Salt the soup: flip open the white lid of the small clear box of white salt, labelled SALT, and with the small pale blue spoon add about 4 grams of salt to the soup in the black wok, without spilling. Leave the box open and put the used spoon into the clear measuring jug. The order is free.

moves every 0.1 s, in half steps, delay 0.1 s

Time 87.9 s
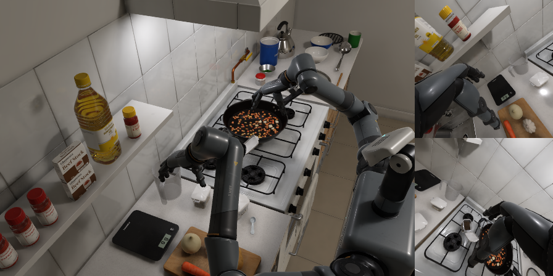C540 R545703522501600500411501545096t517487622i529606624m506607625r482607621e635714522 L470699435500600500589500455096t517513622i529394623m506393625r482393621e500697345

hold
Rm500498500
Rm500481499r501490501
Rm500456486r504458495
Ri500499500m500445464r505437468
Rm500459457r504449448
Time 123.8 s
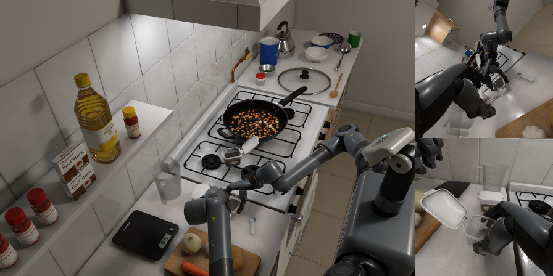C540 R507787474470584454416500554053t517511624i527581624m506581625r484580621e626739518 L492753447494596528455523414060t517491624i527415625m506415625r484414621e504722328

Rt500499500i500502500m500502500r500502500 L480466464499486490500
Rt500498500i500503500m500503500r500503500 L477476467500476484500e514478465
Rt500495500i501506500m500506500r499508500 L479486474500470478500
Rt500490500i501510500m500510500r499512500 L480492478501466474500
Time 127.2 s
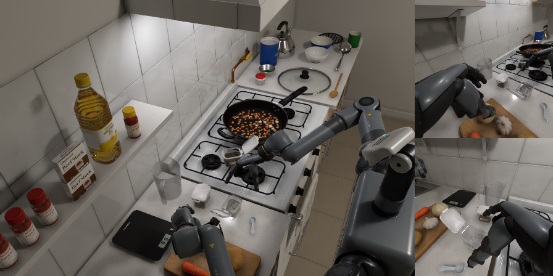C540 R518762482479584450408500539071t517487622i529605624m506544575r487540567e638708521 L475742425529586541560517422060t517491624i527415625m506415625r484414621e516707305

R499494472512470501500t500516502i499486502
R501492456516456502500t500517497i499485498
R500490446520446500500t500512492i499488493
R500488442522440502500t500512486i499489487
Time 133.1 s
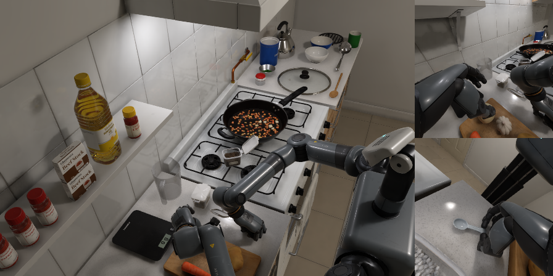C540 R526798449500600500591500459003t517531608i525557609m506544575r487540566e575734502 L475742425529586541560517422060t517491624i527415625m506415625r484414621e516707305

Rt501504499i500496499m500500497
R500500500m500500497r500500497
R500496500m500500497r500500497
R500490502m500500497
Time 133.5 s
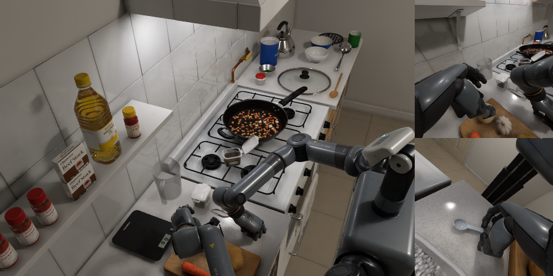C540 R526798449500600500591500459002t517531607i525557609m506544571r487540563e575734502 L475742425529586541560517422060t517491624i527415625m506415625r484414621e516707305

R500484502i500496498m500500497r500500497
R500480500
R500474498t500504499m500500497r500501498
R500470500
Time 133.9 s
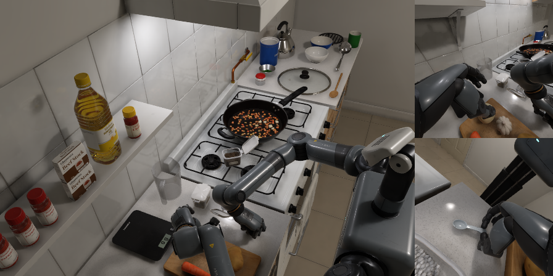C540 R526795450500600500591500459001t518532607i525556609m506544567r487541560e575733502 L475742425529586541560517422060t517491624i527415625m506415625r484414621e516707305

R500462500
R500456500e499474508
R502458500e499464510
R502458502e499458510
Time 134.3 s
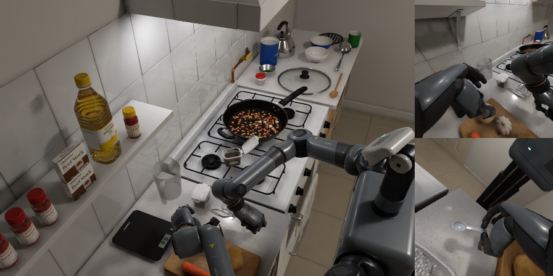C540 R526787449500600500591500459001t517533607i525556609m506544565r487541559e575729504 L475742425529586541560517422060t517491624i527415625m506415625r484414621e516707305

R499452506498502502500e503456512
R497444510494504503500
R491450513487512509500
R482464518483520512500
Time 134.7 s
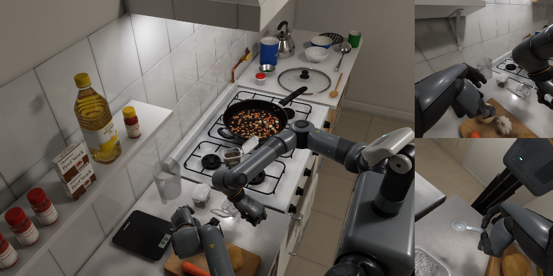C540 R526776451498600498591501458001t517533607i525556609m506544565r487541559e575720506 L475742425529586541560517422060t517491624i527415625m506415625r484414621e516707305

R473478523476526517500
R467484525472530521500
R467486527469532523500
R469486527469530523500e555524526
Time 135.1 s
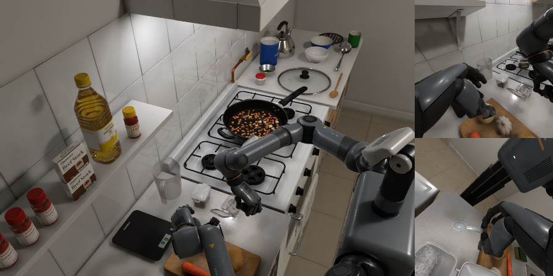C540 R519769455481596481579503439001t517533607i525556609m506544565r487541559e587721514 L475742425529586541560517422060t517491624i527415625m506415625r484414621e516707305

R469486525469530523500
R467486523469532523500
R467486523471532523500
R467488523471532523500
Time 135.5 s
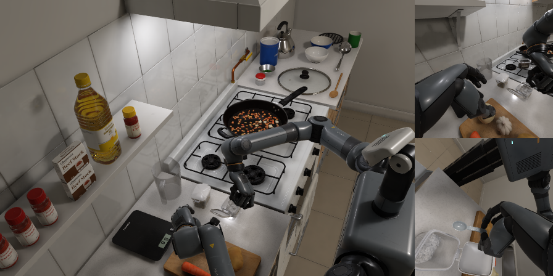C540 R512766459462587468564500423001t517533607i525556609m506544565r487541559e595725517 L475742425529586541560517422060t517491624i527415625m506415625r484414621e516707305

R467488523469532523500
R470488521472530521500
R476492517476524517500
R481494512482518514500e526512503
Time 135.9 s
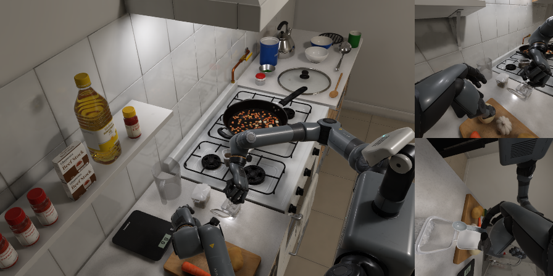C540 R504763463440571462545490411001t517533607i525556609m506544565r487541559e605731519 L475742425529586541560517422060t517491624i527415625m506415625r484414621e516707305

R489496507491510509500
hold
hold
R500500500500500500500
